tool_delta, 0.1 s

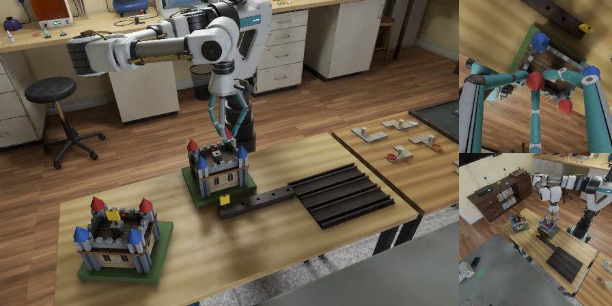R -28 544 790, 0 100 -1, -94 0 -35, 27, tips 0 -19 198, 17 10 199, -18 10 199. Base. Camera 720, -2 61 79, 100 4 0

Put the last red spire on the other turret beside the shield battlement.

R469481504500499500485t500509497i486493495m514492495 B500500500
